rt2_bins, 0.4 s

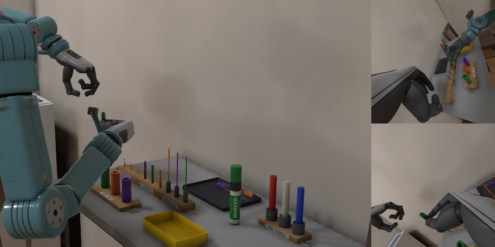R 402 58 972, 0 100 0, 100 0 -6, 0, tips 15 39 124, 16 55 126, 7 44 65. L 413 217 1009, 7 -8 -99, -67 74 -10, 5, tips 18 -32 106, 18 -61 108, 6 -44 75. Base. Camera -284 -1341 1384, 54 80 -26, 83 -55 1

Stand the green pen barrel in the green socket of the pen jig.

0 128 128 108 129 128 128 254 128 128 128 128 128 128 128 128 128 128 128 128 128 128 128 240 128 128 128 128 128 128 128 128 128 128 128 128
